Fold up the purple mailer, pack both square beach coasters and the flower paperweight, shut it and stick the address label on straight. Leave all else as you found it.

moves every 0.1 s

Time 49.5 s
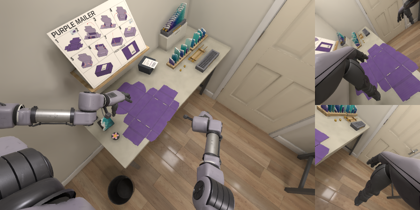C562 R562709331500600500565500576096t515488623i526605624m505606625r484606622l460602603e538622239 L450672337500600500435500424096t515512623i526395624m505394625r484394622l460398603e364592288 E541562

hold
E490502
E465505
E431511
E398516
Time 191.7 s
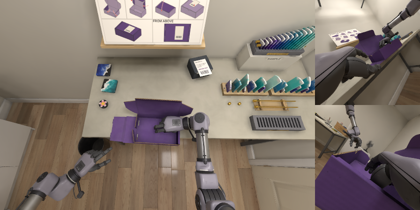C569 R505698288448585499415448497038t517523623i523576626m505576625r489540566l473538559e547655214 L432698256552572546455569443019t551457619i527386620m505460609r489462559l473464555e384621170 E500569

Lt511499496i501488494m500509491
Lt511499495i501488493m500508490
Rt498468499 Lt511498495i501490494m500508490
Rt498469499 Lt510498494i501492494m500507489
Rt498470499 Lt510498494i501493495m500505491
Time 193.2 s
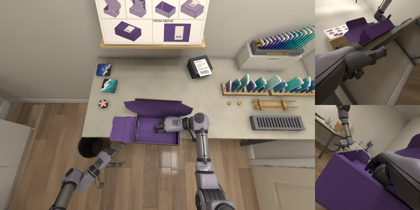C569 R505699288448585499415448497037t516524620i523576626m505576625r489540566l473538559e547655214 L440729263545572554454570445013t591442585i530356596m505471578r489462558l473464555e409645181 E500569

L510501515t505496490i500501500m500498496
Rt502481502 L506496511499500501500t504496490m500498496
L502490505496499503500t503495490i500501501m500498496
L499483499493499505500t502494490m500498496
L497476495491500508500t501494491m500498497
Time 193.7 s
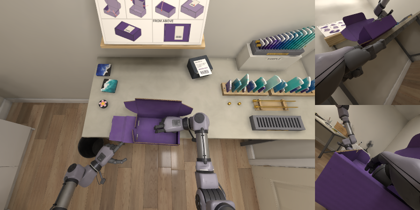C569 R505700288448585499415448497038t516524619i523576626m505576625r489540566l473538559e547655214 L442724267540578548451563440007t596434569i530358598m505467571r489462558l473464555e409644178 E500569

L498472495489501509500t500494493i500499499m500497497
L499470497489503510500i500498497m500497497
L501470500489505510500i501496495m500497497
L501472505490508509500t500500499i501494492m500497497
Rt503482503 L502476508492511507500i501492490m500497497
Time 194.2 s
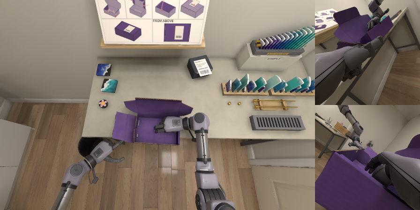C569 R505700288448585499415448497038t516523619i523576626m505576625r489540566l473538559e547654214 L441710267529591529436541435005t596429564i530357597m505462566r489462558l473464555e407638168 E500569

L503481511495515506500i501492490m500497497
L505485512497518504500i501495493
L508488513498519502500i500498497
L511490513499519500500i500502503
L511493510500516499500i499505507
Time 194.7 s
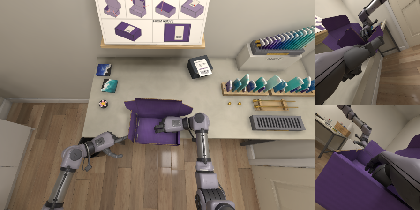C569 R505700288448585499415448497038t516523620i523576626m505576625r489540566l473538559e547655214 L445703274531593517417536458008t596430564i531355594m505460564r489462558l473464555e406642179 E500569

L508496507500511499500i499508510
L505498503499506500500i499506507
L503500500499503500500i500502502
Rt502482503 Li500497496
Li501496495
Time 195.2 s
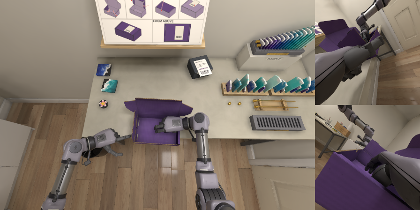C569 R505700288448585499415448497038t517524620i523576626m505576625r489540566l473538559e547655214 L447702276534593513414537465006t596430564i530358598m505460564r489462558l473464555e407645185 E500569

Li501496495
Rt502482502 L497502499i500496495
L490504502500501501500i500496495
L478506507500504500500i500496494
Rt502483503 L463508512500508499500i500496494
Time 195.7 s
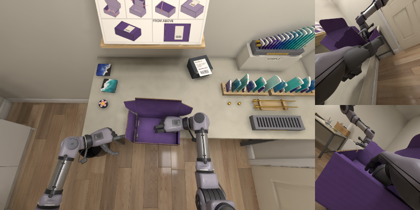C569 R505700288448585499415448497037t516524619i523576626m505576625r489540566l473538559e547654214 L441704278534593512412536468008t596430564i531354594m505460564r489462558l473464555e404644189 E500569

L452506516500512499500i500496494
L448501518500515500500
L452492519500517501500i500499499
L459481519500519501500i500502503
L471477515499517501500
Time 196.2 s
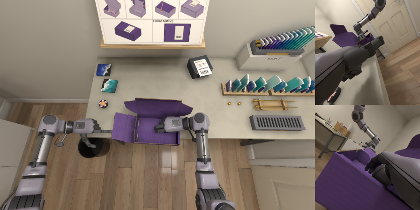C569 R505700288448585499415448497037t516524620i523576626m505576625r489540566l473538559e547655214 L418700288537593503407537495008t596430564i531353592m505460564r489462558l473464555e393639212 E500569

L483479510499512501500i500502503
Rt502483503 L493487504499507501500
Li500501501
hold
Li500501501
Li500502502
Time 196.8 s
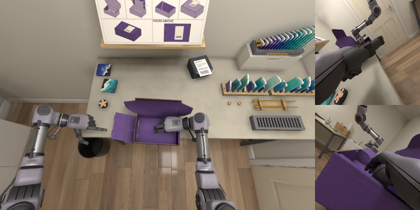C569 R505700288448585499415448497037t516524620i523576626m505576625r489540566l473538559e547655214 L415695290536593499407536503007t596430564i531355595m505460564r489462558l473464555e392637220 E500569

hold
Lt501509510i498518517m500501518r500499506l500499505
Lt494528530i495546528m500472554
Lt476546546i496538524m500450557
Lt448555549i497526513m500445539r500498503
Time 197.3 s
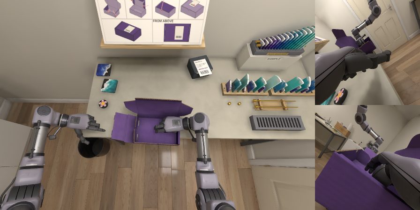C569 R505700288448585499415448497037t516524620i523576626m505576625r489540566l473538559e547655214 L415695290536593499407536503038t585464601i526396623m505428621r489461564l473463559e392637219 E500569

Lt426549534i499505504m500464512r500499502
Lt441538513m500480501
Lm500485500
Lt488511497i500497499
Rt502482504
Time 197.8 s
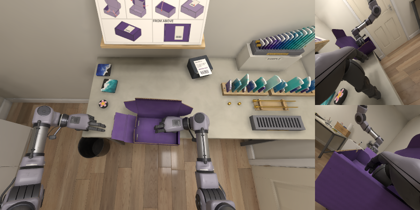C569 R505700288448585499415448497037t516524620i523576626m505576625r489540566l473538559e547655214 L415695290536593499407536503096t516512623i526396625m505395625r489460566l473463559e392637219 E500569

hold
L500500498t499493502i500504501m500502500
Rt501481503 L506500496t500489502i499508501m500506500
Rt501480503 L513499494t500487501i499511501m500509500
Rt501478503 L519500493t500488500i499511500m500510500
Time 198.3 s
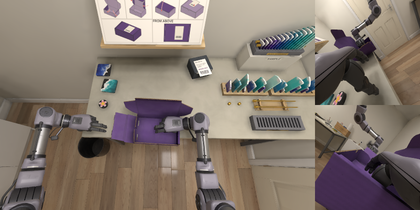C569 R505699288448585499415448497036t517525621i523576626m505576625r489540566l473538559e547655214 L418695289536593499407536503082t515500625i525405626m505401625r489460566l473463559e393638218 E500569

Rt501477503 L522502495t500490500i499510500m500511500
Rt501476503 L524502497500500498500t500490500i499510500m500511500
Rt500475503 L524501497500500496500i499510500m500511500
Rt500474503 L524500497500500494500t500494500i500504500m500506500
Rt500473502 L524499497500500493500i500504500m500505500
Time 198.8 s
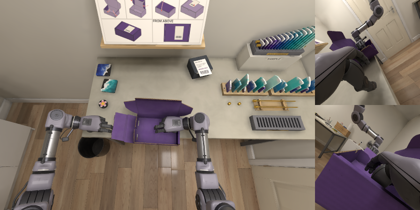C569 R505699288448585499415448497036t517525622i523576626m505576625r489540566l473538559e547655214 L431695288542591499409542503057t515488625i524418626m505416625r489460566l473463559e399642215 E500569

Rt500472502 L524496497500500493500t500499500i500501500m500501500
Rt499471501 L523494497499500493500t500489499i499507499m500506499r500500498l500500499
Rt499471501 L523491497499499492500t501477496i499512498m500511498r500500497l500500497
Rt499470501 L524489497500500491500t501475495i499513498m500513497r500500497
L523488496500500490500t500509501i500495501m500497501r500500502l500500501
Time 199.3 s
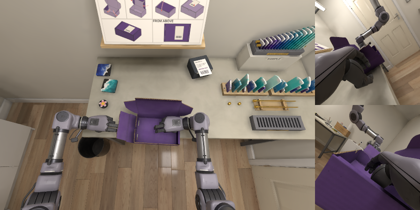C569 R505699288448585499415448497038t517524623i523576626m505576625r489540566l473538559e547655214 L444691287554584499416554503022t516466621i523431624m505429623r489460563l473463557e403645214 E500569

Rt499469501 L524488497500500490500m500491502
Rt499469500 L523488497499500491500t499519503m500489503
L523489497499500492500m500493501
Rt498468500 L523491497500500493500
Rt498468500 L523493497500500495500
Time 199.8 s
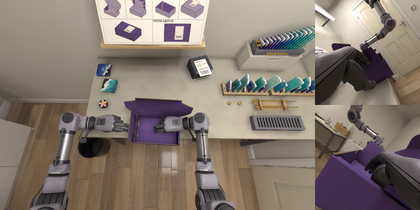C569 R505699288448585499415448497039t516523623i523576626m505576625r489540566l473538559e547655214 L457685287566576498425566502053t515486625i524420626m505417626r489460566l473463559e408648213 E500569

L523494497500500497500m500499500
Rt498470500 L523497497
L523500497m500501500
Rt498472500 L523504497
Rt499473500 L521506497500500501500
